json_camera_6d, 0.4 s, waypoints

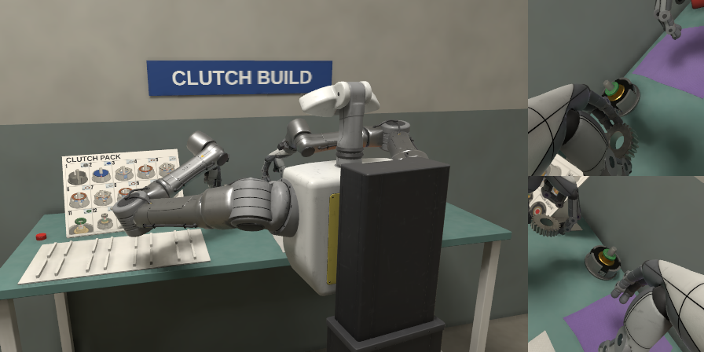R 40 21 1578, 0 97 26, -67 -19 72, 65, tips 12 10 134, 26 92 135, 7 92 136, -11 44 71. L -188 61 1531, -1 96 28, -9 28 -96, 48, tips 13 -18 134, 26 -82 135, 7 -83 135, -11 -47 60. Base. Camera 564, 0 -97 -25
{"right": {"position": [0.040, 0.021, 1.578], "rotation": [-0.741, 0.169, -0.649, -0.671, -0.191, 0.716], "gripper": 0.065, "thumb": [0.012, 0.010, 0.134], "index": [0.026, 0.092, 0.135], "middle": [0.007, 0.092, 0.136], "ring": [-0.011, 0.044, 0.071]}, "left": {"position": [-0.188, 0.061, 1.531], "rotation": [0.996, 0.038, -0.085, -0.093, 0.278, -0.956], "gripper": 0.048, "thumb": [0.013, -0.018, 0.134], "index": [0.026, -0.082, 0.135], "middle": [0.007, -0.083, 0.135], "ring": [-0.011, -0.047, 0.060]}, "base": [0.000, 0.000, 0.000]}

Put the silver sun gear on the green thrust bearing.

{"right": {"position": [0.045, 0.021, 1.575], "rotation": [-0.743, 0.171, -0.647, -0.669, -0.183, 0.720], "gripper": 0.065, "thumb": [0.012, 0.010, 0.134], "index": [0.026, 0.092, 0.135], "middle": [0.007, 0.092, 0.136], "ring": [-0.011, 0.043, 0.070]}, "left": {"position": [-0.179, 0.041, 1.590], "rotation": [0.971, 0.077, -0.225, -0.237, 0.283, -0.929], "gripper": 0.033, "thumb": [0.010, -0.053, 0.125], "index": [0.024, -0.065, 0.132], "middle": [0.007, -0.067, 0.130], "ring": [-0.011, -0.047, 0.060]}, "base": [0.000, 0.000, 0.000]}
